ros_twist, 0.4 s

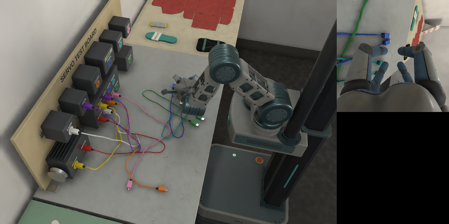R 395 -48 893, 22 -82 -53, -59 -55 60, 44, tips 0 -32 157, 31 0 157, 0 31 158, -31 0 158. Base. Camera 223 992 1932, 15 -63 -76, -97 -24 1

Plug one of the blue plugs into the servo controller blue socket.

twist: {linear: {x: 0.012, y: -0.016, z: -0.013}, angular: {x: 0.00, y: 0.00, z: -0.01}}
gripper: {position: 0.044}
thumb: {thumb_x: 0.000, thumb_y: 0.000, thumb_z: 0.000}
index: {index_x: 0.000, index_y: 0.000, index_z: 0.000}
middle: {middle_x: 0.000, middle_y: 0.000, middle_z: 0.000}
ring: {ring_x: 0.000, ring_y: 0.000, ring_z: 0.000}
cmd_vel: {linear: {x: 0.000, y: 0.000}, angular: {z: 0.000}}
